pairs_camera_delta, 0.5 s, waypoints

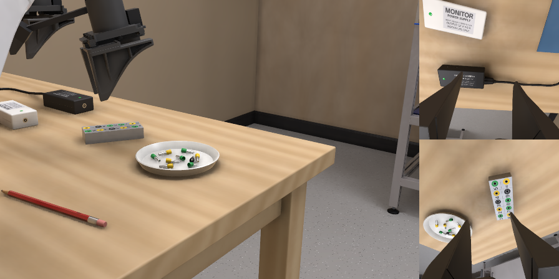R -179 -81 776, 19 92 35, -37 -26 89, 60. L -387 -182 977, -1 95 31, -70 -23 68, 75. Camera 264, 1 -95 -32

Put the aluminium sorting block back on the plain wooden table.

done
